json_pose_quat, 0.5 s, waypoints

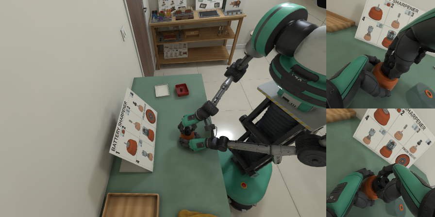R 426 -183 75, 2 1 -100, 89 -45 1, 34, tips 6 23 123, 27 71 125, 6 74 125, -10 43 56, -22 42 51. L 428 -177 23, 5 -82 -57, -100 -6 1, 79, tips 14 2 124, 24 -91 126, 6 -94 126, -10 -43 56, -22 -41 51. Base. Camera 666 231 860, -17 -63 -76, -92 37 -10
{"right": {"position": [0.426, -0.183, 0.075], "rotation": [0.002, 0.852, 0.523, 0.009], "gripper": 0.034, "thumb": [0.006, 0.023, 0.123], "index": [0.027, 0.071, 0.125], "middle": [0.006, 0.074, 0.125], "ring": [-0.010, 0.043, 0.056], "little": [-0.022, 0.042, 0.051]}, "left": {"position": [0.428, -0.177, 0.023], "rotation": [0.319, 0.647, -0.605, 0.336], "gripper": 0.079, "thumb": [0.014, 0.002, 0.124], "index": [0.024, -0.091, 0.126], "middle": [0.006, -0.094, 0.126], "ring": [-0.010, -0.043, 0.056], "little": [-0.022, -0.041, 0.051]}, "base": [0.000, 0.000, 0.000]}

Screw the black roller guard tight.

{"right": {"position": [0.426, -0.183, 0.077], "rotation": [0.002, 0.857, 0.516, 0.009], "gripper": 0.044, "thumb": [0.007, 0.016, 0.123], "index": [0.026, 0.077, 0.125], "middle": [0.006, 0.079, 0.125], "ring": [-0.010, 0.043, 0.057], "little": [-0.021, 0.041, 0.052]}, "left": {"position": [0.428, -0.177, 0.025], "rotation": [0.313, 0.657, -0.595, 0.342], "gripper": 0.065, "thumb": [0.020, -0.043, 0.119], "index": [0.022, -0.068, 0.124], "middle": [0.006, -0.073, 0.123], "little": [-0.021, -0.040, 0.052]}}
